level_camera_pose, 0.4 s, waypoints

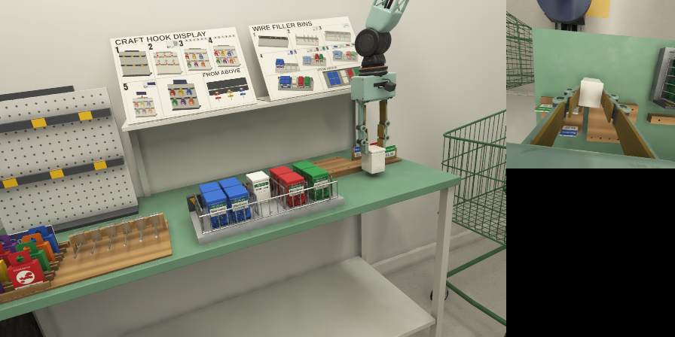R 385 313 1044, 0 100 0, -96 0 -26, 55. Base. Camera 425, -4 32 95, 99 12 0
R596578511500600500404500474055 B500500500

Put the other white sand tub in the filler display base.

R594557510500600500402500480042
